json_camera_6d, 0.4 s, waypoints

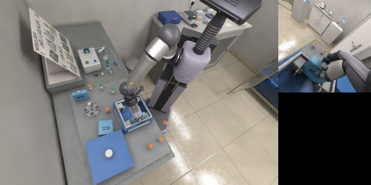R -3 138 722, 3 48 88, 43 79 -44, 21, tips 13 23 104, 20 56 105, 5 56 105, -9 36 47. Base. Camera 806, 15 -54 -83
{"arm": {"position": [-0.003, 0.138, 0.722], "rotation": [0.903, -0.390, 0.178, 0.428, 0.788, -0.443], "gripper": 0.021, "thumb": [0.013, 0.023, 0.104], "index": [0.020, 0.056, 0.105], "middle": [0.005, 0.056, 0.105], "ring": [-0.009, 0.036, 0.047]}, "base": [0.000, 0.000, 0.000]}

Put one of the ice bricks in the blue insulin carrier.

{"arm": {"position": [-0.005, 0.149, 0.740], "rotation": [0.903, -0.389, 0.181, 0.428, 0.788, -0.443], "gripper": 0.006, "thumb": [0.015, 0.041, 0.099], "index": [0.019, 0.047, 0.103], "middle": [0.005, 0.049, 0.103], "ring": [-0.009, 0.036, 0.047]}, "base": [0.000, 0.000, 0.000]}
